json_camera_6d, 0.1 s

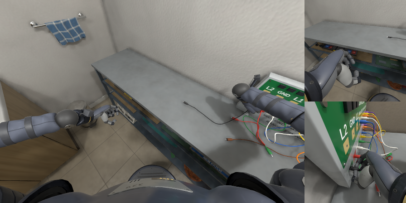R 616 25 643, 44 17 88, 68 58 -45, 1, tips 15 35 106, 18 58 108, 6 45 64, -10 42 57, -22 41 51. L -194 94 572, 57 57 59, -14 78 -61, 13, tips 17 -27 107, 17 -67 107, 7 -44 74, -10 -40 66, -22 -39 60. Base. Head -2 52. Camera 597, 0 -62 -78
{"right": {"position": [0.616, 0.025, 0.643], "rotation": [0.590, -0.794, -0.144, 0.677, 0.584, -0.447], "gripper": 0.001, "thumb": [0.015, 0.035, 0.106], "index": [0.018, 0.058, 0.108], "middle": [0.006, 0.045, 0.064], "ring": [-0.010, 0.042, 0.057], "little": [-0.022, 0.041, 0.051]}, "left": {"position": [-0.194, 0.094, 0.572], "rotation": [0.810, -0.262, -0.524, -0.144, 0.778, -0.612], "gripper": 0.013, "thumb": [0.017, -0.027, 0.107], "index": [0.017, -0.067, 0.107], "middle": [0.007, -0.044, 0.074], "ring": [-0.010, -0.040, 0.066], "little": [-0.022, -0.039, 0.060]}, "base": [0.000, 0.000, 0.000], "head": [-0.033, 0.903]}

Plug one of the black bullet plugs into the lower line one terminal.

{"right": {"position": [0.617, 0.022, 0.646], "rotation": [0.590, -0.795, -0.144, 0.678, 0.584, -0.446], "gripper": 0.009, "thumb": [0.018, 0.029, 0.107], "index": [0.018, 0.065, 0.108], "middle": [0.006, 0.044, 0.073], "ring": [-0.010, 0.041, 0.064], "little": [-0.021, 0.040, 0.058]}, "left": {"position": [-0.194, 0.093, 0.572], "rotation": [0.810, -0.263, -0.524, -0.144, 0.777, -0.613], "gripper": 0.013, "thumb": [0.017, -0.027, 0.107], "index": [0.018, -0.067, 0.107], "middle": [0.007, -0.044, 0.074], "ring": [-0.010, -0.040, 0.066], "little": [-0.021, -0.039, 0.059]}, "base": [0.000, 0.000, 0.000], "head": [-0.033, 0.903]}
